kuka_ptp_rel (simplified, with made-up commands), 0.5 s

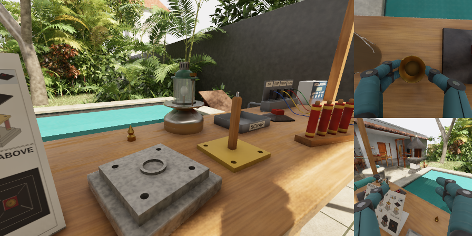R joints 71 49 -11 122 -110 61 -68, 467 -38 1341, 58 81 -10, 81 -58 5, 98, tips 0 -59 146, 12 56 147, -12 56 147. L joints 38 70 -12 54 -111 67 -94, 534 670 903, 44 11 -89, 25 -97 0, 42, tips 0 30 145, 12 -31 146, -12 -28 146. Torso joints 482. Base. Head -14 16. Camera 199 -22 1084, 93 -23 -28, -24 -97 0

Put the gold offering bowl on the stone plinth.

R: PTP_REL {A1 -16.45, A2 9.67, A3 10.59, A4 7.00, A5 -1.26, A6 3.07, A7 4.44}
R: GRIP(64.0)
R: SET_thumb({thumb_x 0.0, thumb_y 11.1, thumb_z -0.1})
R: SET_index({index_x 0.0, index_y -17.9, index_z -0.3})
R: SET_middle({middle_x 0.0, middle_y -17.9, middle_z -0.3})
L: PTP_REL {A1 4.54, A2 6.46, A3 3.31, A4 7.22, A5 4.17, A6 11.92, A7 -2.50}
L: GRIP(27.3)
